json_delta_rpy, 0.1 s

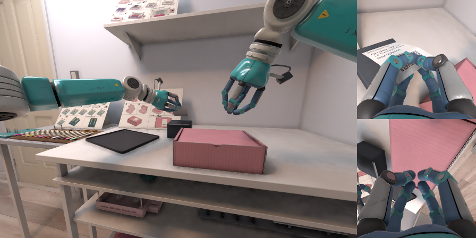R 525 -84 966, 36 28 -89, -82 54 -16, 10, tips 0 -11 123, 12 0 123, 0 12 123, -12 0 123. L 709 98 961, 59 -74 -32, -12 -48 87, 0, tips 0 4 121, 7 0 123, 0 -5 123, -8 0 120. Base. Head 9 10. Camera 170 14 994, 97 15 -17, 15 -99 0

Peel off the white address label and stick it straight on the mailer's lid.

{"left": {"position": {"x": 0.3, "y": -0.1, "z": 0.7}, "ring": {"ring_x": -0.3, "ring_y": 1.0, "ring_z": 0.3}}}
